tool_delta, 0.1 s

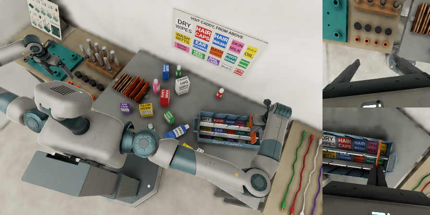R 502 981 315, 0 100 0, 99 0 -14, 3. L -654 886 657, 0 100 0, 97 0 -24, 128. Base. Camera 1890, -3 90 43, 100 3 0

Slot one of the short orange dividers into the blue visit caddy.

R499500534500500500497 L500500500500500500500 B500500500
